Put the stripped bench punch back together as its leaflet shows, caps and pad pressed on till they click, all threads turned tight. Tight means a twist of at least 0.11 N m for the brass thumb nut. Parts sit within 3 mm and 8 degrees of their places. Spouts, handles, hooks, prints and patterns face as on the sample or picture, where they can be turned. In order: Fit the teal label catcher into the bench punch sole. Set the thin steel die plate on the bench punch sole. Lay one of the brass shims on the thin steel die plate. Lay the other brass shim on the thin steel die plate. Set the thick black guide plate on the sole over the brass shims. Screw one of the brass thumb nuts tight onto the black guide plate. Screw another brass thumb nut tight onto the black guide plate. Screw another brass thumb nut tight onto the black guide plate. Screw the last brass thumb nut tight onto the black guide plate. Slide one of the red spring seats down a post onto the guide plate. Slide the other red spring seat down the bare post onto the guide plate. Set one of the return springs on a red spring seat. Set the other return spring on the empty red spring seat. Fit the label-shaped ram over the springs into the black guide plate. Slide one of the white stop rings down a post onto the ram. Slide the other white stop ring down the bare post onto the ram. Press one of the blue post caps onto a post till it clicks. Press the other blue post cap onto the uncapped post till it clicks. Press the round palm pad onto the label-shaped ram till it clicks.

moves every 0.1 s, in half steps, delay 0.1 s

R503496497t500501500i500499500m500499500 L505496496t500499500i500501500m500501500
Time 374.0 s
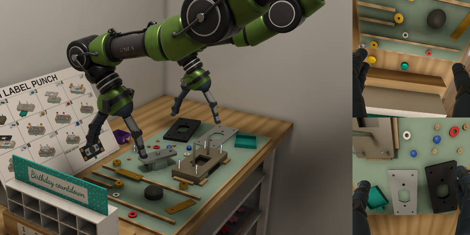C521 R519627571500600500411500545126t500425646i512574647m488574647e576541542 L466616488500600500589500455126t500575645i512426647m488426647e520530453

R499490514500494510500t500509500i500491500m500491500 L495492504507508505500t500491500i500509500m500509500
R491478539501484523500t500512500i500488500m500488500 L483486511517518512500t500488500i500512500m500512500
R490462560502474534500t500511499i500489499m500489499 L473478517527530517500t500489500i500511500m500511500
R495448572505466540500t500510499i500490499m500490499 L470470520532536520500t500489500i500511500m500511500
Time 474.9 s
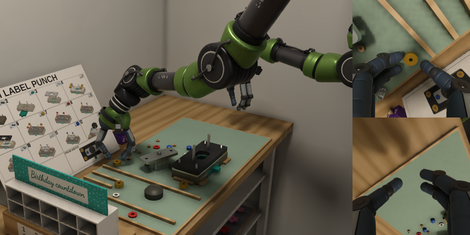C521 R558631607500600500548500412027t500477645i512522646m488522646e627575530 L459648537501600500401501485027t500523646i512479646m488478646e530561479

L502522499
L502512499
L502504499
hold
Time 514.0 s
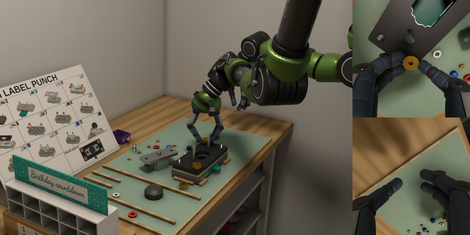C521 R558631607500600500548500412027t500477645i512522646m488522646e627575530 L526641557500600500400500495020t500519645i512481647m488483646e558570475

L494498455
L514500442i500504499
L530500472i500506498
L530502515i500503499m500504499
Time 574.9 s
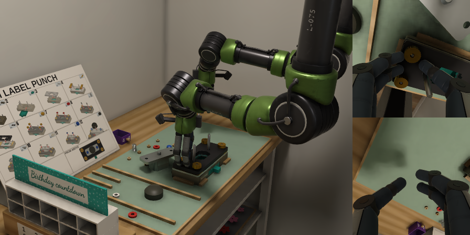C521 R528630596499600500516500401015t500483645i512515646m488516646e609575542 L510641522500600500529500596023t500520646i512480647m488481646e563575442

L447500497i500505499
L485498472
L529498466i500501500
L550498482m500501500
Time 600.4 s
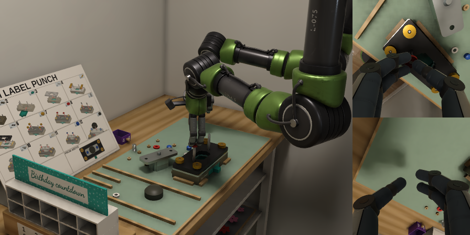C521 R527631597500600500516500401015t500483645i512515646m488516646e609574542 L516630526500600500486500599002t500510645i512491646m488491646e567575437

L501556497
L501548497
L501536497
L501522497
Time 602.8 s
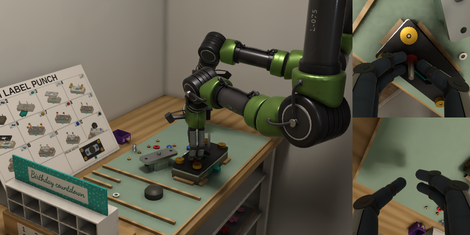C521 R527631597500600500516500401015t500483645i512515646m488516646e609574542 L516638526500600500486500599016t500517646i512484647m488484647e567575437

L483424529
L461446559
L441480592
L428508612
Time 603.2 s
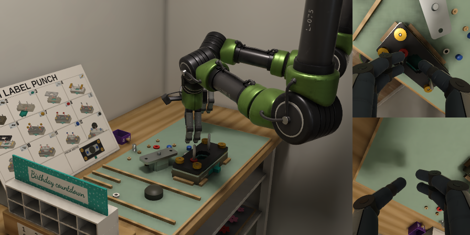C521 R528631596500600500516500401015t500483645i512515646m488516646e609574542 L512626532500600501486499599021t500520646i512481647m488481647e564575441

L422526622
L419532624
L420532623
L424534617
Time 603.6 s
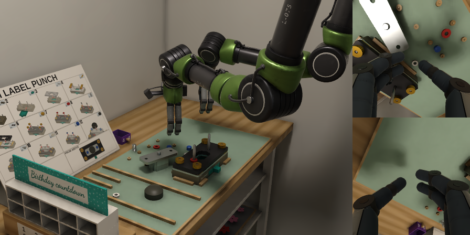C521 R527631597500600500516500401015t500483645i512515646m488516646e609574542 L498631552501600500486500599022t500520646i512481647m488481647e551573461

L440546593
L458558565
L479560534
L491550512
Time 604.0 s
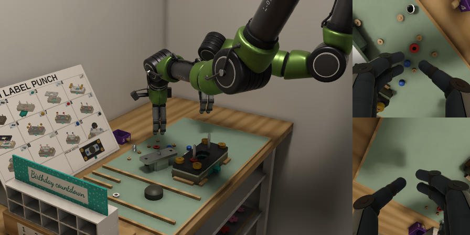C521 R527631597500600500516500401015t500483645i512515646m488516646e609574542 L488639568501600500486500599022t500520646i512481647m488481647e538564479

L500530500
hold
L502504496501500502500
hold
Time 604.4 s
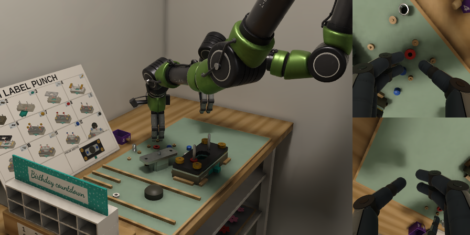C521 R528631597500600500516500401015t500483645i512515646m488516646e609575542 L487644569500600500486500599022t500520646i512481647m488481647e536562483

hold
hold
L501510497
L501520497500498500500
L501530497
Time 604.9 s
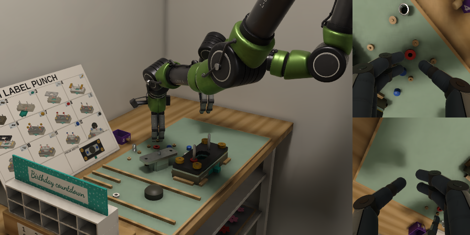C521 R527631597500600500516500401015t500483645i512515646m488516646e609574542 L487645569500600500486500599022t500520646i512481647m488481647e536562483

L501534497
L499532498
L501524497
L501514497
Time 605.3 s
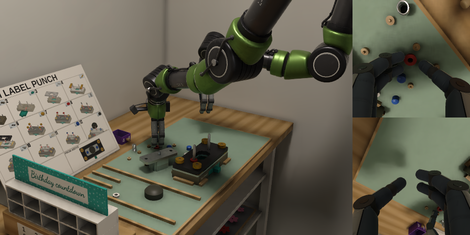C521 R527631597500600500516500401015t500483645i512515646m488516646e609574542 L487651569500600500485500599022t500520646i512481647m488481647e534560486

hold
hold
Lt500496500i500504500m500505500
Lt500495500i500505500
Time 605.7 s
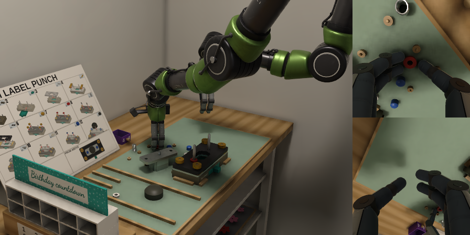C521 R528631597500600500516500401015t500483645i512515646m488516646e609574542 L487652569500600500485500599021t500520645i512481647m488481647e534559487

Lt500495500i500505500m500506500
Lt500495500i500505500m500506500
Lt500495500i500505500m500507500
Lt500495500i500505500m500507499
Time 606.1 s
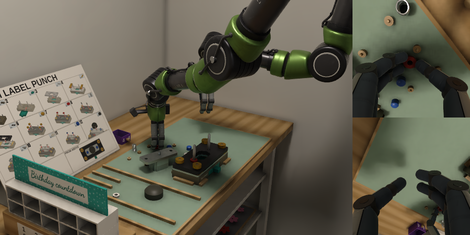C521 R528631597500600500516500401015t500483645i512515646m488516646e609574542 L487652569500600500485500599013t500514646i512487647m488482647e534559487

Lt500500499i500501500m500508499
hold
Lt500501500i500500499m500508499
hold
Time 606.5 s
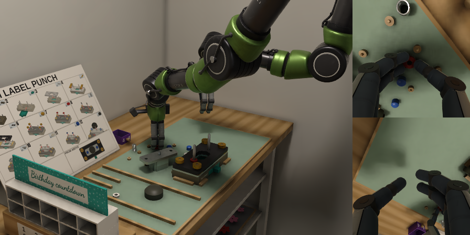C521 R528631596500600500516500401015t500483645i512515646m488516646e609574542 L487652569500600500485500599010t500513645i512488647m488483648e534559487

Lm500509498
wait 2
Lm500509499
Lt500497499i500501500m500505498
Lt500494498i500504499m500508497
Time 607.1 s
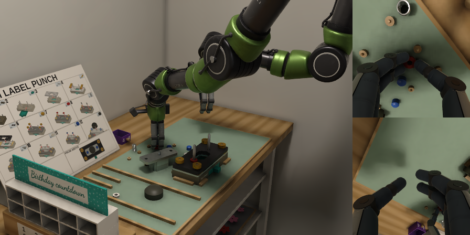C521 R528631596500600500516500401015t500483645i512515646m488516646e609574542 L487652569500600500485500599010t500513646i512488646m488484648e533559487

Lt500494498
hold
hold
hold
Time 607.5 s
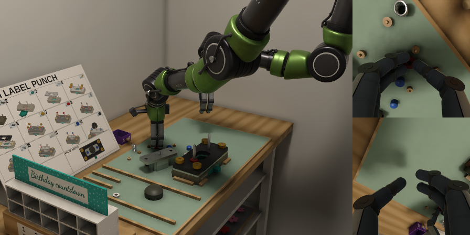C521 R527631597500600500516500401015t500483645i512515646m488516646e609574542 L487652569500600500485500599005t500511645i512489646m488487647e533559487

L504498495
L504490495
L504478495t500496499i500503499m500504499
L507462496500502500500t500496498i500504498m500504498
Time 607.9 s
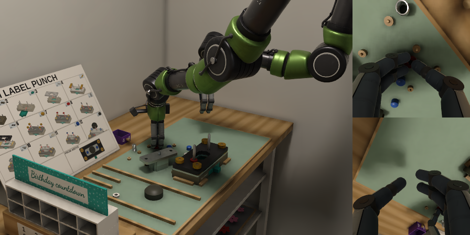C521 R527631597500600500516500401015t500483645i512515646m488516646e609575542 L487651569500600500485500599002t500509644i512490646m488489646e534559486

L522446486500508500500m500505498
L546436472500514500500t500494497i500505498
L575428454500522500500
L596426442500528500500
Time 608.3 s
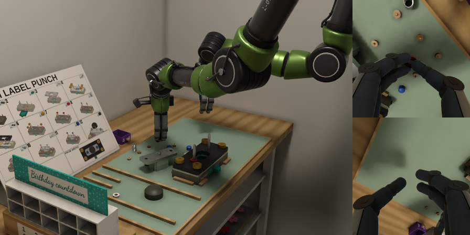C521 R527631597500600500516500401015t500483645i512515646m488516646e609575542 L492642567500600500490500599002t500509644i512490646m488490646e538564480

L610424435500534500500
L616424432499536498500
L616426432499536498500
L612430434499534498500
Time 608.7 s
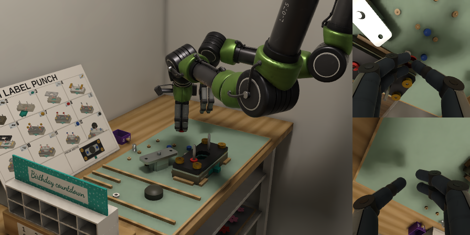C521 R528631597500600500516500401015t500483645i512515646m488516646e609574542 L510630556499600501509499600002t500509644i512490646m488490646e550572465

L598438442499530498500
L583450452499524498500
L555476467497516499500
L531502481497510499500
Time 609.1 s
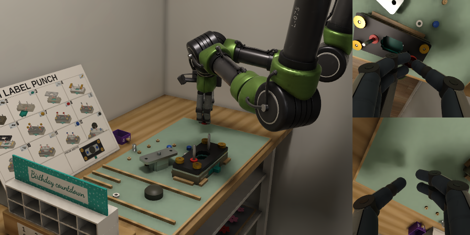C521 R528631597500600500516500401015t500483645i512515646m488516646e609574542 L526620547500600501525500597002t500509644i512490646m488490646e558575453

L512512493
hold
hold
hold
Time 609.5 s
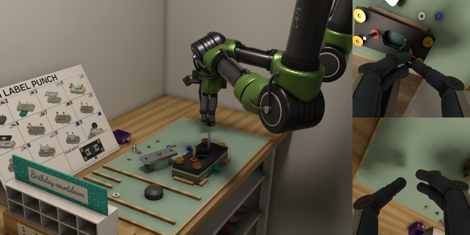C521 R527631597500600500516500401015t500483645i512515646m488516646e609574542 L528621546500600499528501596002t500509644i512490646m488490646e559575451

hold
L501510497502500499500
L500522496503500498500
L498534497
L498536497
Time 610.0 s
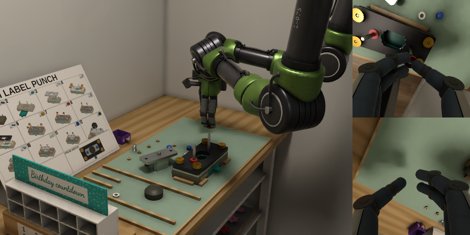C521 R527631597500600500516500401015t500483645i512515646m488516646e609574542 L528623545501600500528499596002t500509644i512490646m488490646e559575450

L501532497
L501528497
L502532499
L502542499
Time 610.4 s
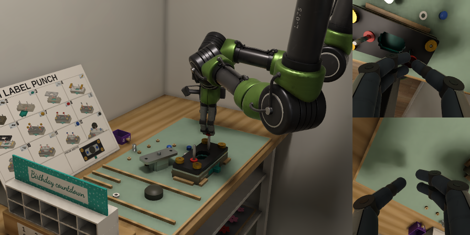C521 R527631597500600500516500401015t500483645i512515646m488516646e609574542 L528629545501600501528499596002t500509644i512490646m488490646e560575450

L502552499
L502556499
L501550497
L501536497
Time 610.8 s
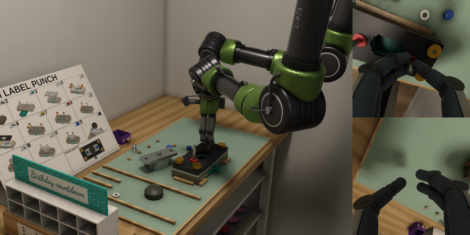C521 R528631597500600500516500401015t500483645i512515646m488516646e609574542 L528637545501600501528499596002t500509644i512490646m488489646e560575450

L501520497
hold
hold
hold
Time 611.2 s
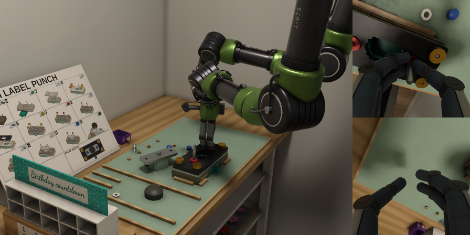C521 R527631597500600500516500401015t500483645i512515646m488516646e609574542 L528641546501600501528499596002t500509644i512490646m488489646e559575451

Lt500495498
Lt500498499i500502499m500503499
Lt500504501i500498500m500498500
Lt500508501i500494500m500495500
Li500494501m500494501
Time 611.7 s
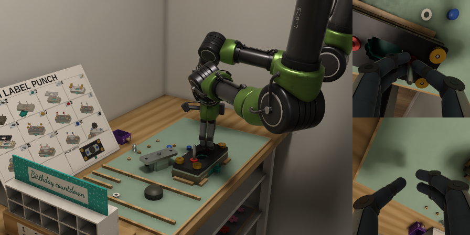C521 R527631597500600500516500401015t500483645i512515646m488516646e609574542 L528641545501600501528499596003t500510644i512490646m488489646e559575451

Lt500507502m500496501
Lt500504501
Lt500501500
Lt500499500
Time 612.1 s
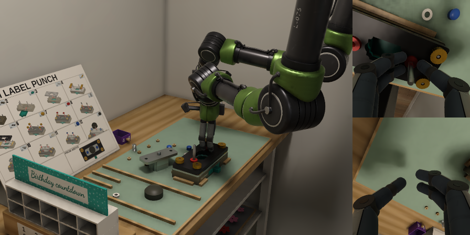C521 R527631597500600500516500401015t500483645i512515646m488516646e609574542 L528641545501600501528499596017t500518646i512484647m488484647e559575450

hold
Lt500499500
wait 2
L502484499
L501464497
L501436497
L494420494500498500500
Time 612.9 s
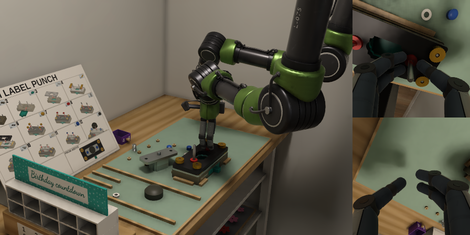C521 R527631597500600500516500401015t500483645i512515646m488516646e609574542 L528639545501600501528499596016t500517646i512484647m488484647e560575450

L469422484500492500500
L437440470500484500500
L404472453500476500500
L381498443500470500500
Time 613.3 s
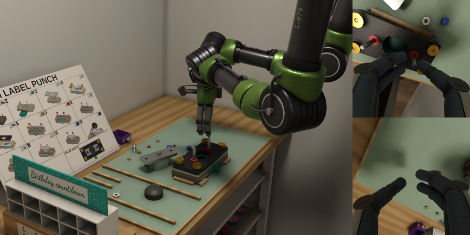C521 R528631597500600500516500401015t500483645i512515646m488516646e609574542 L523627543501600501525499597016t500517646i512484647m488484647e560575449

L368516437498466501500
L363522436498464501500
L363524436498464501500
L364524435498464501500
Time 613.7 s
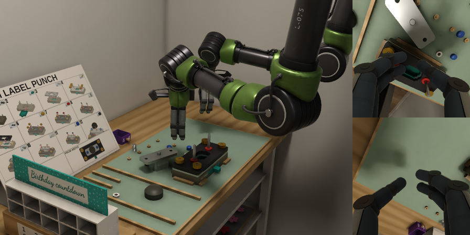C521 R527631597500600500516500401015t500483645i512515646m488516646e609574542 L502628534501600501506499600016t500517646i512484647m488484647e557575450

L364524435498466501500
L363524436499466503500
L362524434499466503500
L363524436499464503500
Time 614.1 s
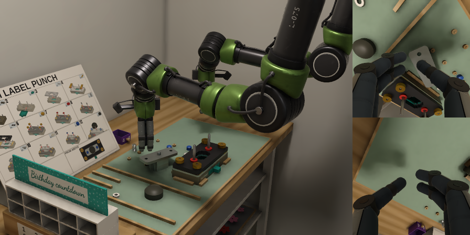C521 R527631597500600500516500401015t500483645i512515646m488516646e609574542 L478632523501600501485499599016t500517646i512484647m488484647e549574453

L364522435498464501500
L364522435498464501500
L364522435498466501500
L368522437499466503500
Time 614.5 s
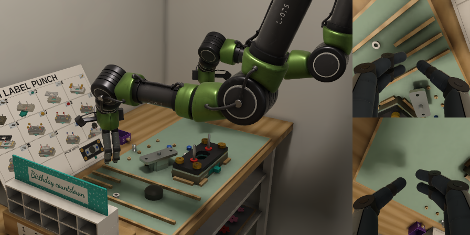C521 R527631597500600500516500401015t500483645i512515646m488516646e609574542 L455636512501600501465500594016t500517646i512484647m488484647e537571456

L382518445499470503500
L402516454499474503500
L435520470
L465524481498490501500
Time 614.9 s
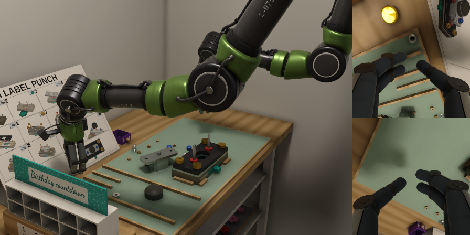C521 R527631597500600500516500401015t500483645i512515646m488516646e609574542 L434640502501600501448500586016t500517646i512484647m488484647e522564458

L490520492
hold
hold
hold
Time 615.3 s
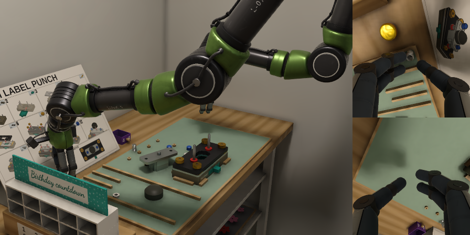C521 R527631596500600500516500401015t500483645i512515646m488516646e609575542 L429644500501600500445500583016t500517646i512484647m488484647e517562458

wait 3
L501498502
hold
L503496501
hold
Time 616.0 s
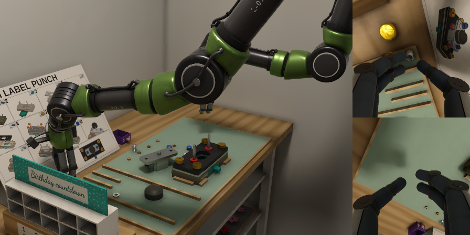C521 R527631596500600500516500401015t500483645i512515646m488516646e609574542 L429644500501600500445500583016t500517646i512484647m488484647e517561458

hold
hold
L502510499501500502500
L502522499
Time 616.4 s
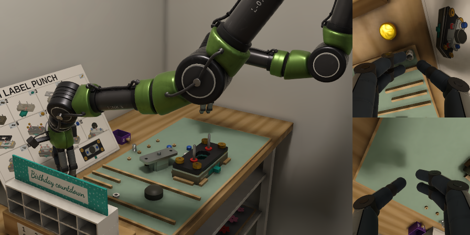C521 R527631596500600500516500401015t500483645i512515646m488516646e609574542 L429643500500600500445500583016t500517646i512484647m488484647e517562458

L502532499
L500534500
L502530499
L502524499
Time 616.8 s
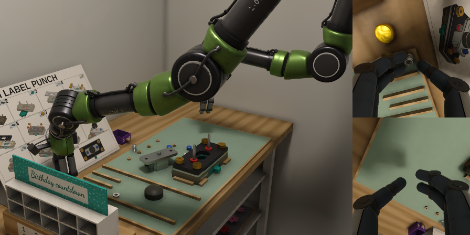C521 R527631596500600500516500401015t500483645i512515646m488516646e609575542 L429649500500600500445500583016t500517646i512484647m488484647e515560459

hold
L502504499
hold
Lt500495500i500505500m500505500
hold
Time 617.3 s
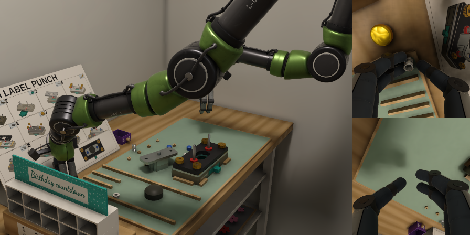C521 R527631596500600500516500401015t500483645i512515646m488516646e609575542 L429652500500600500445500583016t500517646i512484647m488484647e513559460

Lt500495500i500506500m500506500
Lt500495500i500506500m500506500
Lt500497500i500503500m500506500
Lt500498499i500502499m500502499
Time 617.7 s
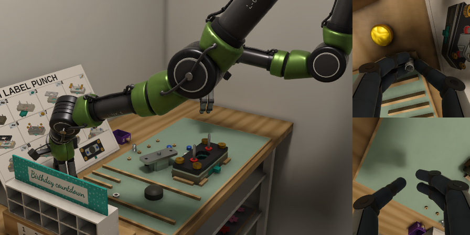C521 R527631596500600500516500401015t500483645i512515646m488516646e609575542 L429652500500600500445500583005t500512646i512489647m488490647e513559460

Lt500495498i500504498m500503498
Lt500494497i500505498
Lm500504498
hold
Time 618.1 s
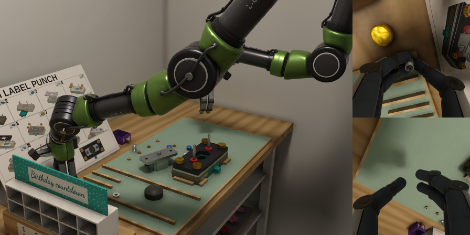C521 R527631596500600500516500401015t500483645i512515646m488516646e609575542 L429652500500600500445500583004t500511646i512490647m488491647e513559460

Li500505498
hold
hold
L508484502500502500500
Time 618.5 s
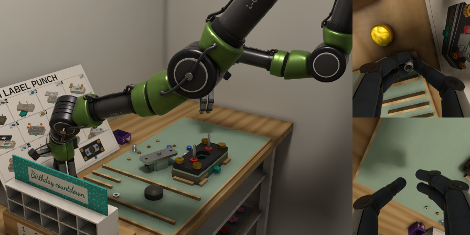C521 R527631596500600500516500401015t500483645i512515646m488516646e609575542 L429652500500600500445500583003t500511645i512490647m488491647e513559460

L516472504
L542464512500506500500
L574462521500510500500
L605460530500516500500
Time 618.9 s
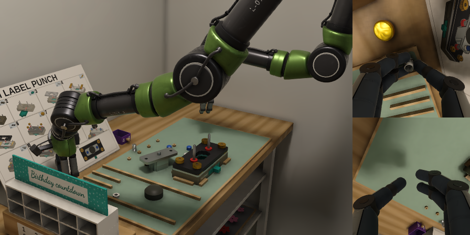C521 R527631597500600500516500401015t500483645i512515646m488516646e609575542 L431648501500600500446500584003t500511645i512490647m488491647e517562459

L625456536500518500500
L634454540500518500500
L640452541500520500500
L640452541500520500500
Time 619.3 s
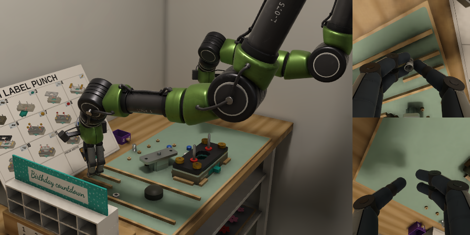C521 R527631596500600500516500401015t500483645i512515646m488516646e609575542 L450641507499600500454499589003t500511645i512490647m488491647e536571455

L640452541499520498500
L640452541501520497500
L640452541501520497500
L642454540502520499500
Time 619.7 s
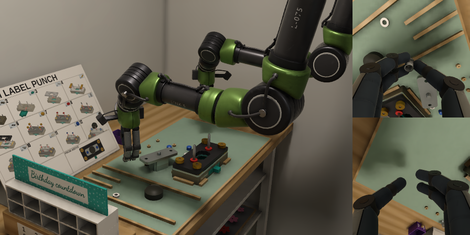C521 R527631597500600500516500401015t500483645i512515646m488516646e609574542 L474633514499600500465500594003t500511645i512490647m488491647e552575450

L639454540500520500500
L639454540500520500500
L632454539501518497500
L617460534501516497500
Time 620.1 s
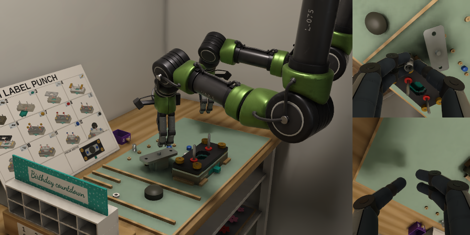C521 R527631597500600500516500401015t500483645i512515646m488516646e609574542 L497625521499600500476500597003t500511645i512490647m488491647e563575443

L597470528501514497500
L564490517
L536508509
L513514502500502500500
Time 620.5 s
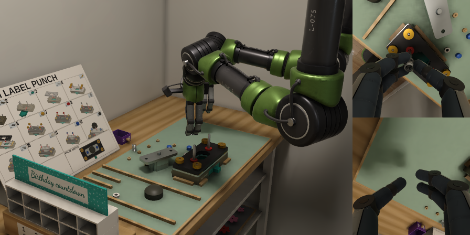C521 R527631597500600500516500401015t500483645i512515646m488516646e609574542 L515620526499600500485500599003t500511645i512490647m488491647e566575438

L504510500
hold
hold
hold
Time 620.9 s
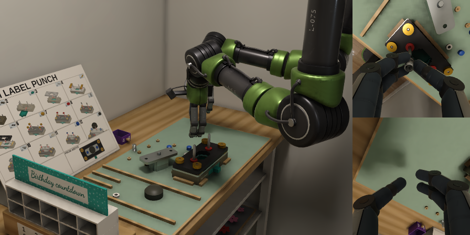C521 R527631597500600500516500401015t500483645i512515646m488516646e609574542 L516622527499600500486500599003t500511645i512490647m488491647e567575437

L500508500499500503500
L500520500497500507500
L500528500
L502530499t500496499i500506498
L501526497
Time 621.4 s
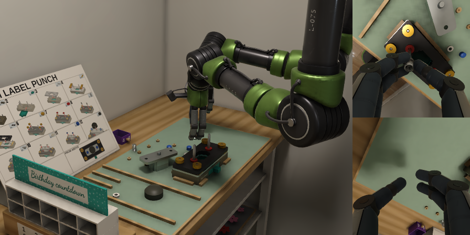C521 R527631597500600500516500401015t500483645i512515646m488516646e609574542 L516625527497600499485501599003t500511645i512490647m488491647e566575437

L502524499
L502530499
L502538499
L502546499
